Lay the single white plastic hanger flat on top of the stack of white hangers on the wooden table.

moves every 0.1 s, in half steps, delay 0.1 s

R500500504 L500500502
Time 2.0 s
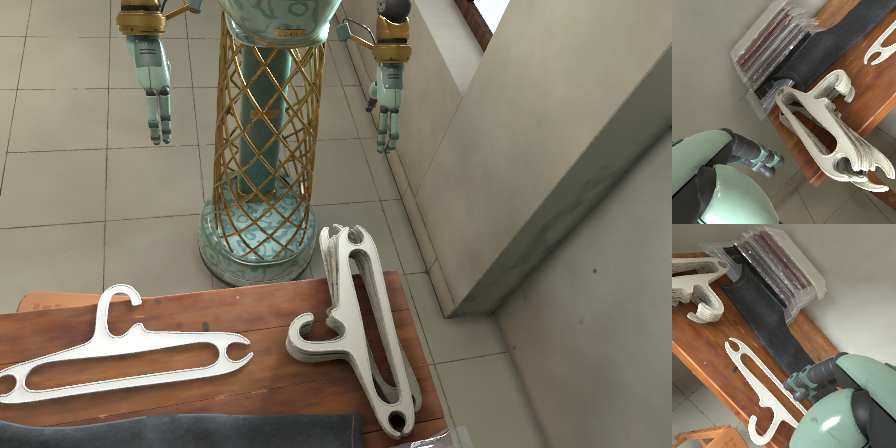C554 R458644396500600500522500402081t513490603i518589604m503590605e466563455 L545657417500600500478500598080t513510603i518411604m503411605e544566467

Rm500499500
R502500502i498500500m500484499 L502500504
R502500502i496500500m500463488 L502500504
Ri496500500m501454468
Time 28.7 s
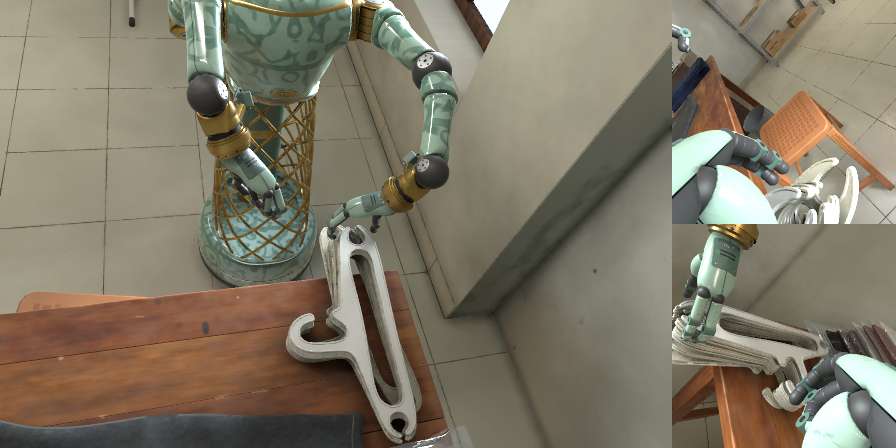C554 R497671378500600500577500437030t513510591i513569591m505537563e466609441 L543697390500600500598500519068t512501605i518421605m503420606e570642445

L502458524
L503448534
L509440550
L515438560
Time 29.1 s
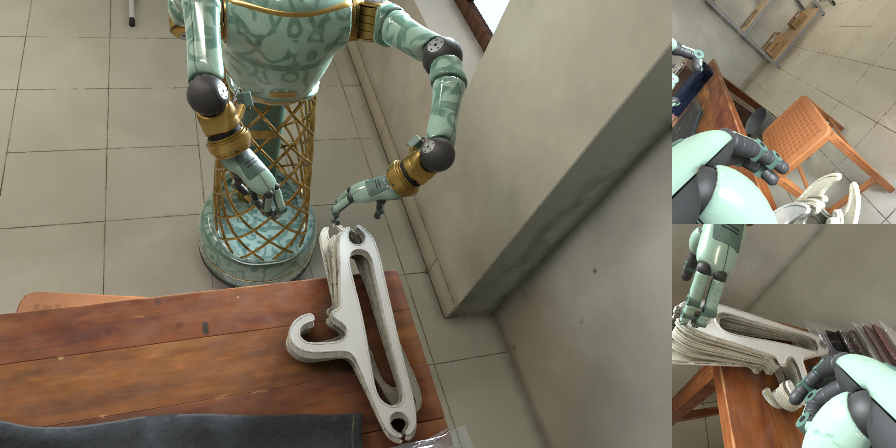C554 R497671378500600500577500437030t513510591i513569591m505537563e466609441 L543687395500600499598500519068t512501605i518421605m503420606e575632452

L515446558
L513460550
L507480530502500500500
L500494510
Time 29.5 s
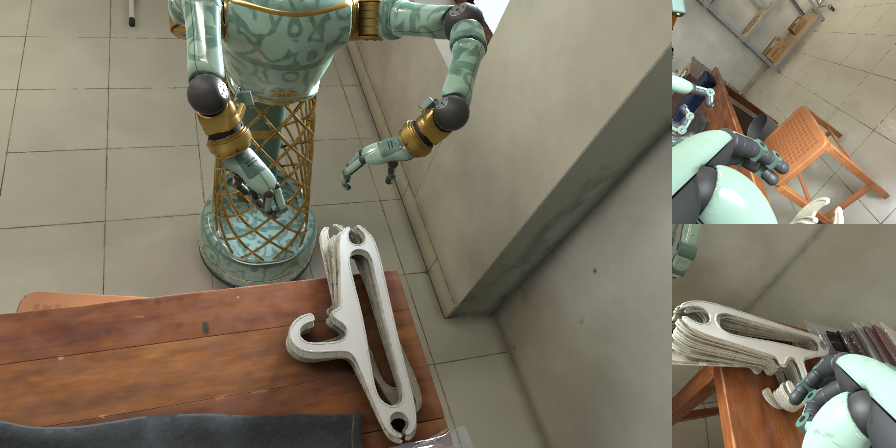C554 R497671378500600500578500437030t513510591i513569591m505537563e466609441 L547676406500600499598500519068t512501605i518421605m503420606e581625461

hold
hold
hold
hold
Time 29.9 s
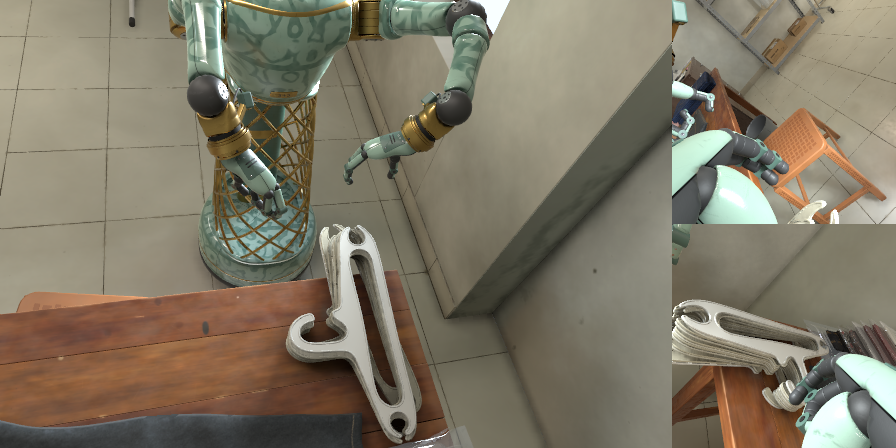C554 R497671378500600500577500437030t513510591i513569591m505537563e466609441 L547676406500600500598500519068t512501605i518421605m503420606e581625461

hold
L498500502
hold
hold
hold
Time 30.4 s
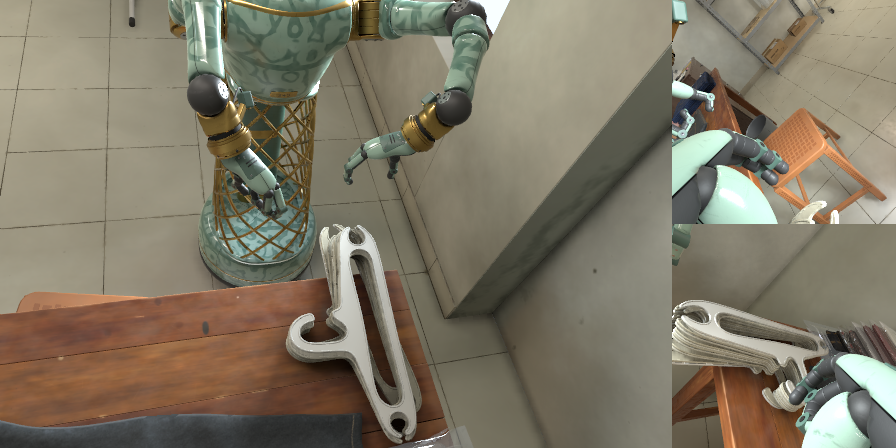C554 R497671378500600500577500437030t513510591i513569591m505537563e466609441 L547676406500600500598500519068t512501605i518421605m503420606e581625461

L498498502
hold
hold
hold
hold
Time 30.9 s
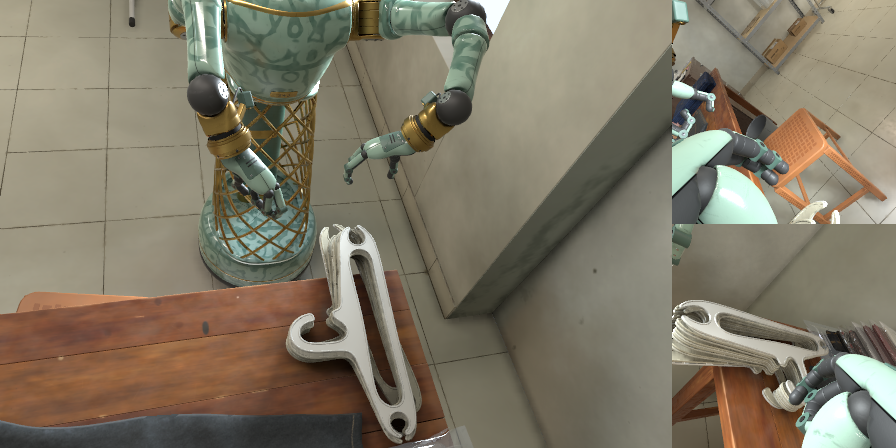C554 R497671378500600500577500437030t513510591i513569591m505537563e466609441 L547676406500600500598500519068t512501605i518421605m503420606e581625461

hold
hold
hold
hold
